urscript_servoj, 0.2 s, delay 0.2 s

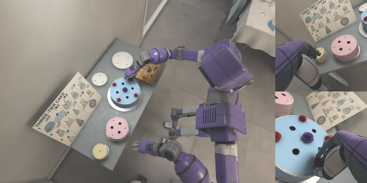R joints 60 35 -39 95 48 -66 0, 556 -139 852, 0 0 -100, 82 58 0, 22, tips 15 26 124, 24 63 125, 6 63 125, -10 42 56. L joints -36 74 58 139 59 -64 40, 371 341 982, 0 0 -100, -100 0 0, 96, tips 15 12 123, 21 -106 124, 4 -106 125, -13 -107 122. Torso joints 443. Base. Camera 464 466 1901, 1 -44 -90, -98 -20 8
servoj([1.0460, 0.6142, -0.6769, 1.6618, 0.8397, -1.1443, 0.0003]) # right
rq_move(196) # right
set_thumb([0.015, 0.026, 0.124]) # right
set_index([0.024, 0.063, 0.125]) # right
set_middle([0.006, 0.063, 0.125]) # right
set_ring([-0.010, 0.042, 0.056]) # right
servoj([-0.6248, 1.2962, 1.0053, 2.4304, 1.0333, -1.1123, 0.7026]) # left
rq_move(0) # left
set_thumb([0.015, 0.012, 0.123]) # left
set_index([0.021, -0.106, 0.124]) # left
set_middle([0.004, -0.106, 0.125]) # left
set_ring([-0.013, -0.107, 0.122]) # left
set_torso([0.443])
set_base([0.000, 0.000, 0.0000])

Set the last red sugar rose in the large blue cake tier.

servoj([1.0150, 0.6057, -0.6854, 1.6259, 0.8242, -1.0921, -0.0227]) # right
rq_move(235) # right
set_thumb([0.015, 0.037, 0.122]) # right
set_index([0.023, 0.057, 0.123]) # right
set_middle([0.006, 0.058, 0.124]) # right
set_ring([-0.010, 0.043, 0.055]) # right
